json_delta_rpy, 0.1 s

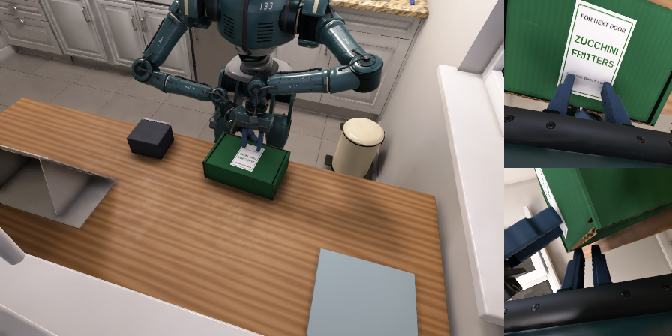R 362 104 863, 48 79 -37, -20 -31 -93, 12. L 418 112 892, 24 0 -97, -4 -100 -1, 40. Base. Camera 1132 309 1621, -64 -17 -75, -29 96 3

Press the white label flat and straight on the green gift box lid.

{"left": {"position": {"x": -0.3, "y": 0.3, "z": -0.2}}}
